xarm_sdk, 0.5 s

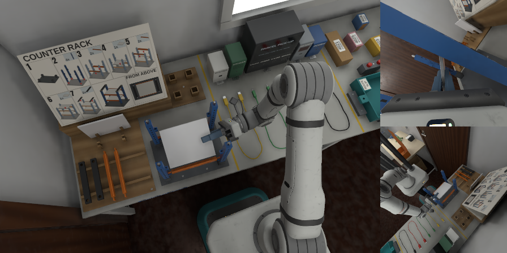R 442 104 961, -3 100 -6, 51 -3 -86, 5. Camera 206 235 1894, 30 -10 -95, -35 -94 -1
arm.set_servo_cartesian([441.6, 104.1, 960.9, -93.8, -30.5, 3.5])
arm.set_gripper_position(42)

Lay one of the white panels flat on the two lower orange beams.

arm.set_servo_cartesian([443.6, 103.4, 940.1, -91.1, -10.4, 2.5])
arm.set_gripper_position(3)
